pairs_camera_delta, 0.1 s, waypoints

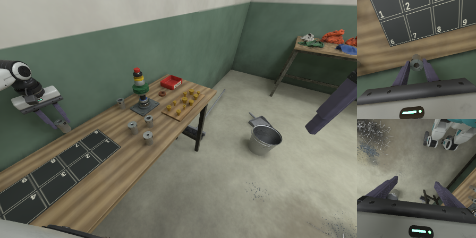R 360 27 276, 0 72 70, -98 -14 15, 128. L -547 18 613, -8 67 74, -66 52 -54, 44. Base. Camera 537, 0 -72 -70

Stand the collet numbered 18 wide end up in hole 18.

R: position x=+0 y=+0 z=+0 | L: position x=-11 y=-8 z=-42 rotation rx=-0.2 ry=-0.1 rz=+0.1 grip=-10 | base forward=+0 left=+0 turn_left=+0.0
